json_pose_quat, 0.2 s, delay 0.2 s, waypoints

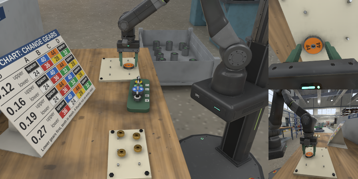R 399 -363 33, -1 0 -100, 84 -54 -1, 66. Camera 924 622 529, -43 -75 -50, -87 49 0
{"arm": {"position": [0.399, -0.363, 0.033], "rotation": [0.002, -0.878, -0.478, 0.002], "gripper": 0.066}}

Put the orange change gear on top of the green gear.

{"arm": {"position": [0.400, -0.362, 0.027], "rotation": [0.000, -0.879, -0.477, -0.001], "gripper": 0.048}}
